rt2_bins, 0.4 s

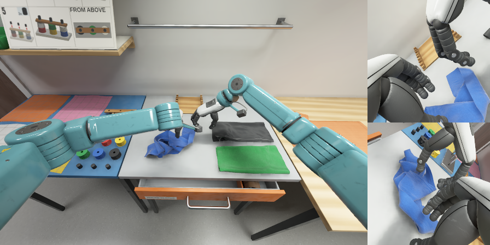R 602 -88 847, 1 0 -100, 10 99 0, 42, tips 15 18 124, 21 76 125, 4 75 125. L 580 25 848, 9 0 -100, -100 1 -9, 42, tips 15 -18 124, 21 -75 125, 4 -75 126. Base. Head 0 45. Camera 179 0 1293, 71 0 -71, 0 -100 0

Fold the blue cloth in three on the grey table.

0 128 128 128 128 128 128 142 128 128 128 128 128 128 128 128 128 128 128 128 128 128 128 143 128 128 128 128 128 128 128 128 128 140 138 128 128 128
